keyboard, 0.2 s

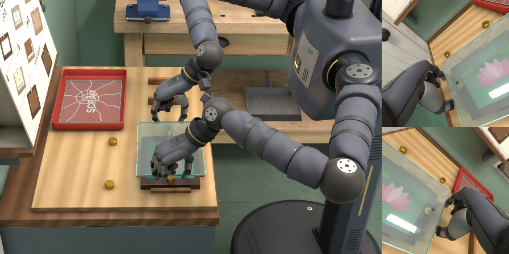R -27 1018 1415, 0 100 1, -100 0 -5, 32, tips 15 14 124, 16 79 126, 6 43 75, -10 40 66, -22 39 60. L -16 1017 1180, 0 100 0, 100 0 5, 32, tips 15 -14 124, 15 -79 125, 6 -44 74, -10 -40 67, -22 -39 60. Base. Camera 1092, 2 59 81, 100 -3 0

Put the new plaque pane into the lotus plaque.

R> f1 s2 x1 L> f1 s2 x1 thumb 1 0 1
